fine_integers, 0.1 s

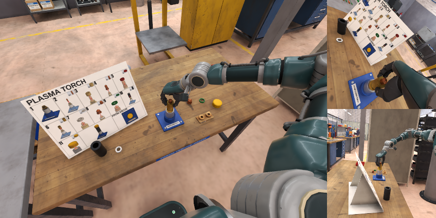R 503 -236 137, -1 0 -100, 78 62 -1, 25, tips 15 26 124, 24 66 125, 7 66 125, -11 43 55, -22 42 51. Base. Head -24 53. Camera 121 -35 661, 55 -24 -80, -40 -92 0
50335,-23644,13675,-13607,-28257,80,2469,1488,2640,12399,2442,6597,12535,658,6621,12517,-1050,4333,5548,-2217,4182,5067,0,0,0,-4132,9182

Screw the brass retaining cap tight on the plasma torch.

50235,-23597,13624,-17099,-26369,56,994,1795,4320,11915,2291,5777,12322,624,5761,12216,-1073,4364,5536,-2178,4179,5057,9,-11,1,-4126,9175
